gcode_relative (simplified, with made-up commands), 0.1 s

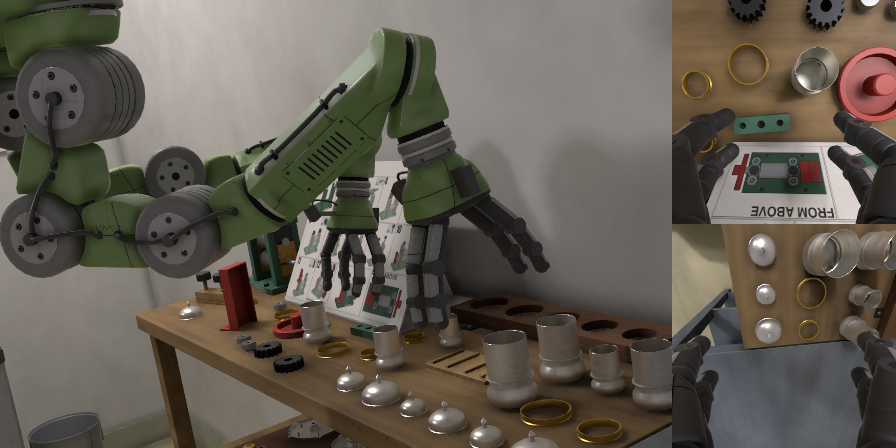R 380 -499 183, 15 -15 -98, 99 1 14, 126, tips 18 -74 147, 18 74 147, -18 74 147, -18 -74 147. L 518 27 84, -25 -3 -97, 3 100 -4, 87, tips 18 52 146, 18 -52 147, -18 -52 147, -18 52 147. Base. Camera -185 -1222 430, 48 86 -16, 85 -50 -17

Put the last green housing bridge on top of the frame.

T2 G91 G1 X-3.0 Y-9.8 Z-0.4 A0.9 B2.0 C-0.4 S87.8
